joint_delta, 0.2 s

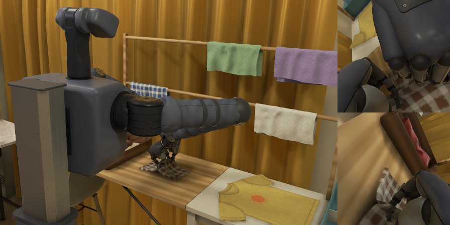R joints 88 39 -120 114 41 -26 14, 480 -60 49, 37 -5 -93, 11 99 0, 0, tips 15 40 122, 16 56 124, 7 45 63, -10 43 56, -22 41 51. L joints 94 3 -132 64 -21 34 102, 560 -69 49, 5 0 -100, 11 99 0, 0, tips 15 -40 123, 17 -56 124, 7 -45 63, -10 -43 56, -22 -42 51. Torso joints 702. Base. Camera -715 -689 680, 86 43 -28, 46 -89 4

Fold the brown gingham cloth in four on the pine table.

R511501498505510499498500t501510496i502491497r500500500l500500500 L502510515510472503520500t502489496i502511496m500500500r500500500l500500500 T499 B500500500
